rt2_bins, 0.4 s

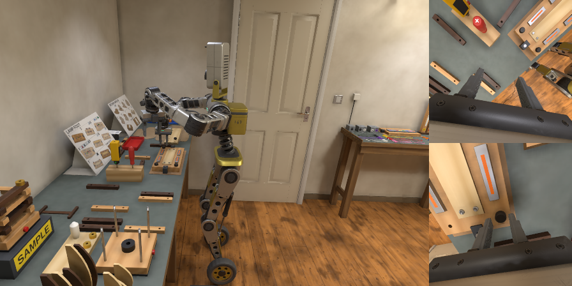R 395 -174 69, 0 0 -100, 100 -7 0, 32. L 411 268 299, 7 -13 -99, -89 -46 0, 64. Base. Camera 228 1566 742, -10 -93 -35, -99 9 5

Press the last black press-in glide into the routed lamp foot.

0 121 104 149 128 128 128 165 128 128 128 128 128 128 107 128 128 128
